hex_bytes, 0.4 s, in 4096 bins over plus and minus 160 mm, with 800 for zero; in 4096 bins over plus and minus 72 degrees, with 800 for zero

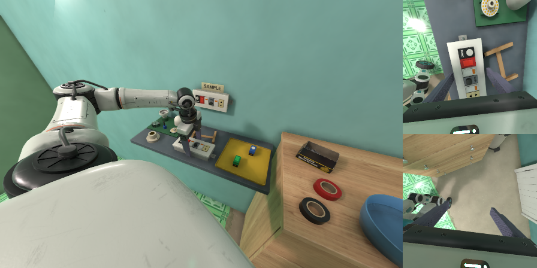R 503 279 -363, 0 100 0, 60 0 -80, 128. L -37 448 486, 7 99 14, 42 -16 89, 101. Base. Head 53 38. Camera 1343, 0 62 79, 100 0 0

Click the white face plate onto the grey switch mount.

8008008008008008000007FD80277C818803800304800800800800800
